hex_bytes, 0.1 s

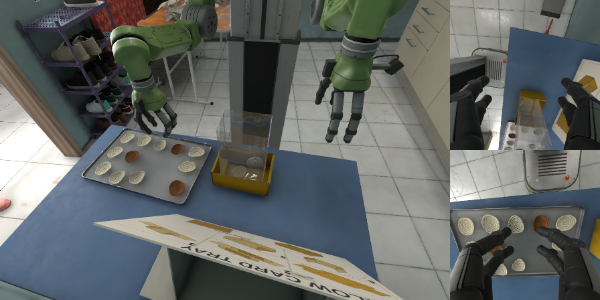R -231 458 533, 1 100 0, 95 0 -31, 42, tips 19 -30 147, 18 28 147, -18 29 147, -18 -28 147. L 234 339 412, 0 100 0, -11 0 -99, 120, tips 19 68 146, 18 -68 147, -18 -68 147, -18 68 146. Base. Camera 555, -4 73 68, 100 5 0

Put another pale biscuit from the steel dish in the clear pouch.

8077C18D28008008009D88008008008008008008008008008008008008008008008008008000C0800800800800800800800800800800800800800800800
